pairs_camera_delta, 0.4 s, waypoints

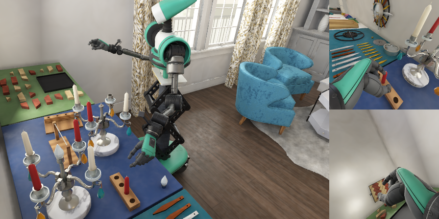R -546 -474 1712, -63 46 -63, -63 -77 8, 14, tips 15 26 124, 15 68 126, 6 43 74, -10 40 66, -22 39 59. L -144 221 989, -73 66 21, -27 -55 79, 20, tips 16 -23 125, 15 -71 126, 7 -43 74, -10 -41 66, -22 -39 59. Base. Camera 891, 9 -85 -52

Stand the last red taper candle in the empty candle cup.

R: position x=+0 y=+0 z=+0 grip=+1 thumb thumb_x=+0 thumb_y=+0 thumb_z=+0 index index_x=-1 index_y=-1 index_z=+0 middle middle_x=+0 middle_y=+0 middle_z=+0 ring ring_x=+0 ring_y=+0 ring_z=+0 little little_x=+0 little_y=+1 little_z=+0 | L: position x=+17 y=+75 z=+1 rotation rx=-1.6 ry=-5.4 rz=-1.7 grip=+1 thumb thumb_x=+0 thumb_y=+0 thumb_z=+0 index index_x=+0 index_y=+0 index_z=+0 middle middle_x=+0 middle_y=+0 middle_z=+0 ring ring_x=+0 ring_y=+0 ring_z=+0 little little_x=+0 little_y=+0 little_z=+0 | base forward=+0 left=+0 turn_left=+0.0
